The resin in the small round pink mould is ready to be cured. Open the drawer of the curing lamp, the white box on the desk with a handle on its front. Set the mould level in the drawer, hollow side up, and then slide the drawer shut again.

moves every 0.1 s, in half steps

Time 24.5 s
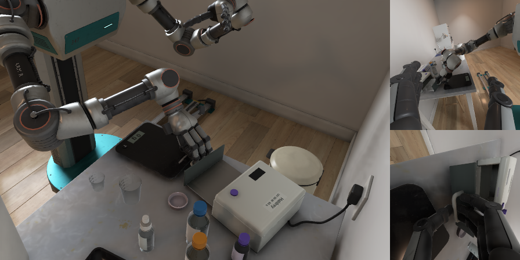C540 R511677429549572450550430449003t500489645i523519646m500510647r477511647e414637410 L515614524451507413418531549126t500576645i523426647m500426647r477426647e501672609

Rt500498500i500502500m500501500r500501500
R501500499t500498500i500502500m500501500r500502500
Rt500497500i500504500m500503500r500503500
Rt500496499i500505500m500504499r500504499
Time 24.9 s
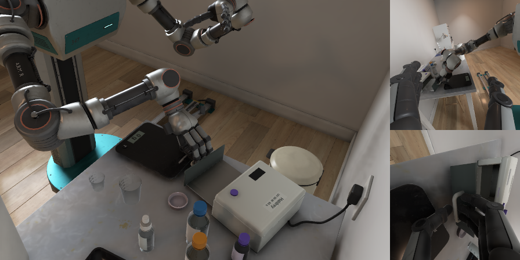C540 R512677429548572450550431448009t500486645i523521646m500513647r477513647e415637411 L515614524451507413418531549126t500576645i523426647m500426647r477426647e501672609

Ri500505500m500503499
R500500500t500498500m500501500r500503500
Ri500503500r500501500
hold
R500498500r500499500
R494488505i500501501
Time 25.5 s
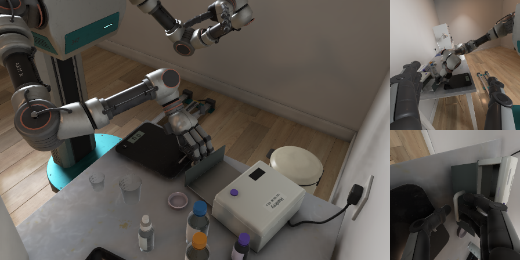C540 R512677429548572450550431448013t500483645i523525646m500515647r477516646e415637411 L515614524451507413418531549126t500576645i523426647m500426647r477426647e501672609

R485474513i500500501
R482466513503502500500t500499500i500497500m500502500r500501500e500494497
R484462506508502500500i500496500e493494493
R486458491517502501500i500495500
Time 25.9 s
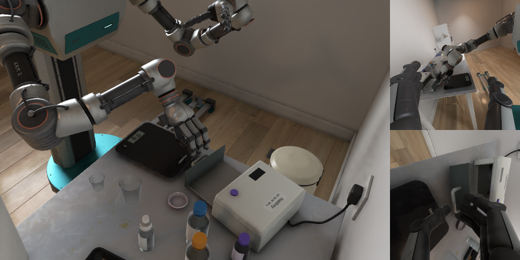C540 R508670432548573452550432446015t500483645i523524647m500515647r477516647e414635409 L515614524451507413418531549126t500576645i523426647m500426647r477426647e501673609

R488452475527504500500t500499500i500495500
R488458460533504500500i500495500
R486470448533504500500i500495500
R483484440535504500500
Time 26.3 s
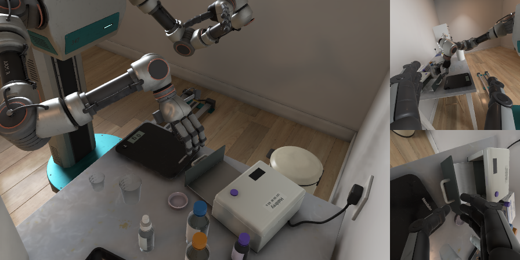C540 R505661424547582468548446431016t500482645i523518647m500516647r477517647e406632404 L515614524451507413418531549126t500576645i523426647m500426647r477426647e501673609

R482494435535504500500
R479498432534504499500
R479502432534506499500
R479506435535506500500
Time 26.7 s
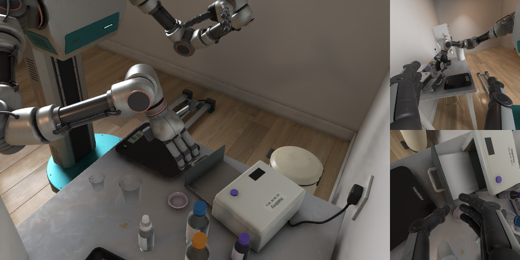C540 R501660410546588489545466417016t500482645i523516647m500516647r477517647e395631401 L515614524451507413418531549126t500576645i523426647m500426647r477426647e501673609

R482516441535504500500
R486528445533504500500
R487538453531504499500
R490536466526504498500
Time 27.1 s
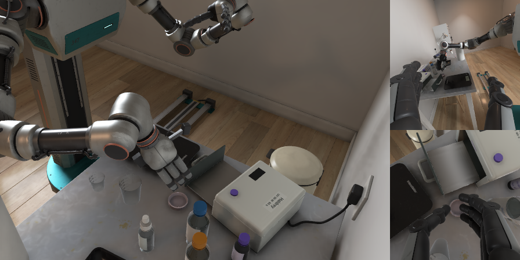C540 R497666399546588511542489410016t500482645i523516647m500516647r477517647e390634400 L515614524451507413418531549126t500576645i523426647m500426647r477426647e501673609

R493528477518504499500
R496518487511502501500
R499508496
hold
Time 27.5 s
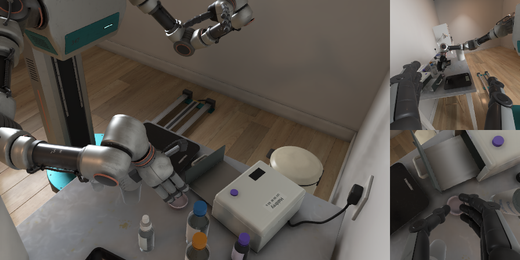C540 R496670395547586519541498409016t500482645i523516647m500516647r477517647e389637401 L515614524451507413418531549126t500576645i523426647m500426647r477426647e501673609

hold
Rt500497500i500503500m500503500
Rt500486501i500508500m500507500r500488496
Rt500485501i500509501m500508500
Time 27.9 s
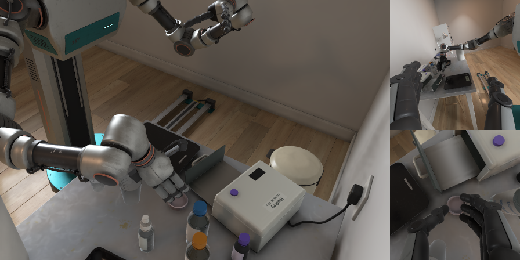C540 R496670395547587519541498409026t500477645i523520647m500520647r477512645e389637401 L515614524451507413418531549126t500576645i523426647m500426647r477426647e501673609

Rt500485500i500510501m500509500r500488495
Rt500485500i500510501m500509501r500489495
Rt500486499i500510500m500509500r500489494
Ri500509500m500509500r500489494
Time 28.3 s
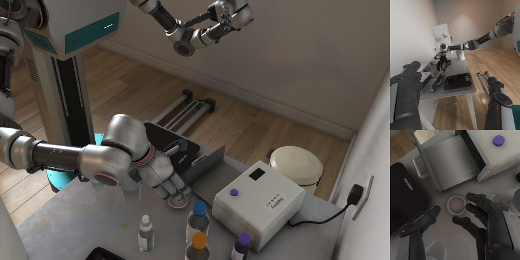C540 R496670395547587519541498409052t500460645i523532648m500530647r477498639e389637401 L515614524451507413418531549126t500576645i523426647m500426647r477426647e501673609

Ri500509500m500509500r500490494
Ri500509500m500509500r500490493
Ri500509499m500509499r500491493
Ri500508499r500491492
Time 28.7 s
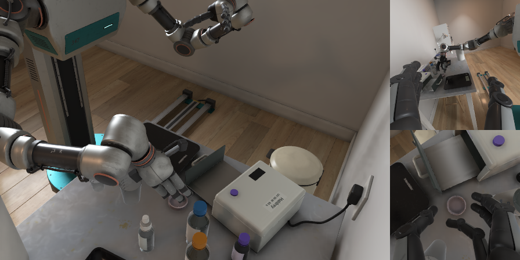C540 R496670395547587519541498409066t500456645i523542647m500540647r477487631e389637401 L515614524451507413418531549126t500576645i523426647m500426647r477426647e501673609

Rr500492492
Rr500494493
R500502500r500496495
R503520500r500498495e503512506
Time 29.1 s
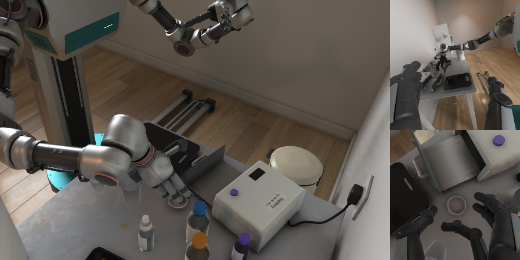C540 R496671395547587518541498409069t500456645i523545647m500543646r477480623e389637401 L515614524451507413418531549126t500576645i523426647m500426647r477426647e501673609

R506538503r500498496e504522510
R506542503r500499496
R504534502r500499496
R504526502r500499496
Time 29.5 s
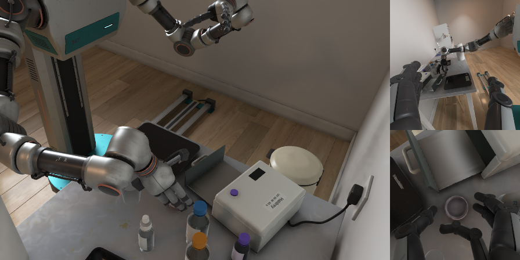C540 R497679396546587519541498409069t500456645i523545647m500543646r477479618e390641403 L515614524451507413418531549126t500576645i523426647m500426647r477426647e501673609

R504522502r500499496
R504522502r500499496
R501520501r500499496
R500512500r500499496
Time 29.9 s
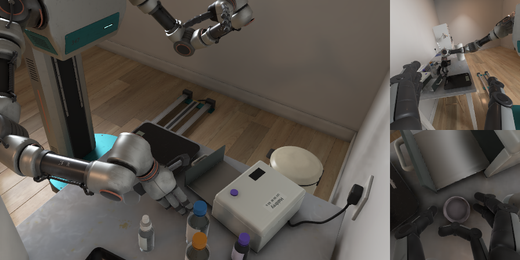C540 R498683396547586519541498409069t500456645i523545647m500543646r477478613e390642404 L515614524451507413418531549126t500576645i523426647m500426647r477426647e501673609

Rr500500496
Rr500500496
Rt500499500r500500496
Rt500499501r500500499
R500500500r500500499
R500498500r500500498
